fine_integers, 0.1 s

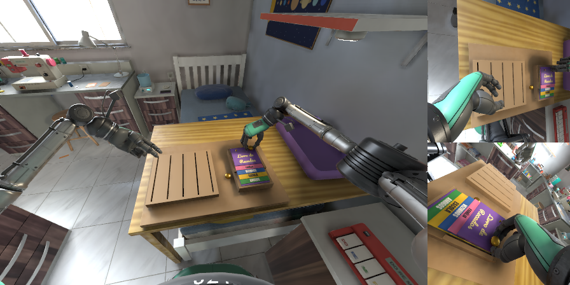R 573 -188 84, -1 0 -100, -7 100 0, 21, tips 15 26 124, 24 64 125, 6 60 126, -10 40 66, -21 39 59. L 451 193 188, -38 -81 -45, -67 -9 73, 21, tips 11 -37 124, 21 -80 125, 4 -67 125, -10 -40 66, -22 -39 59. Base. Head -2 41. Camera 104 -2 557, 73 -2 -69, -3 -100 0
57301,-18849,8448,1095,-31335,68,2100,1497,2555,12445,2362,6354,12534,608,5956,12584,-968,4004,6638,-2139,3884,5944,45130,19319,18781,17688,-10189,1064,2124,1117,-3711,12448,2101,-8018,12542,382,-6651,12543,-977,-3990,6593,-2153,-3863,5931,0,0,0,-298,7114

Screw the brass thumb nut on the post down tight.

57231,-18924,8418,-1764,-31284,39,1712,1516,2519,12442,2361,6139,12534,607,5518,12577,-970,4008,6639,-2120,3879,5951,45122,19320,18796,17690,-10191,1065,2122,1107,-3715,12449,2033,-7979,12544,380,-6646,12546,-979,-3996,6589,-2105,-3863,6001,-4,7,0,-293,7112
